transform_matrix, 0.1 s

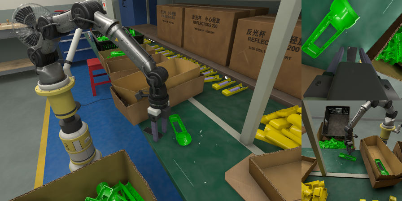R 553 -63 12, 0 0 -100, -29 -96 0, 46. Camera 722 -526 481, -33 78 -54, 93 36 -6
matrix: 0.958 -0.287 0.001 0.553 -0.287 -0.958 -0.003 -0.063 0.002 0.002 -1.000 0.012; gripper: 0.046

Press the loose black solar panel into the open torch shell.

matrix: 0.958 -0.288 0.003 0.553 -0.288 -0.958 -0.003 -0.064 0.004 0.002 -1.000 0.011
